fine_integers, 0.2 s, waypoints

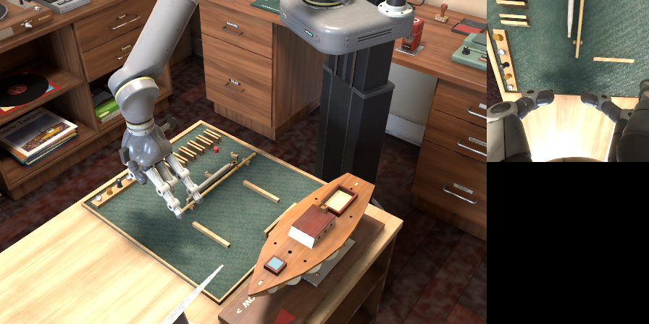R 677 229 954, 0 1 -100, -39 92 1, 44, tips 0 -35 158, 30 124 157, 0 32 160, -30 125 157. Base. Camera 888 1158 1806, -34 -69 -64, -89 46 -2
67683,22902,95402,6249,-30782,-183,4425,0,-3520,15804,3034,12406,15707,0,3235,16029,-3034,12456,15707,0,0,0

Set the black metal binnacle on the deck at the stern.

69463,17172,93260,6223,-30800,-151,4431,0,-3542,15810,3034,12376,15745,0,3273,16017,-3034,12495,15729,-1,3,-1
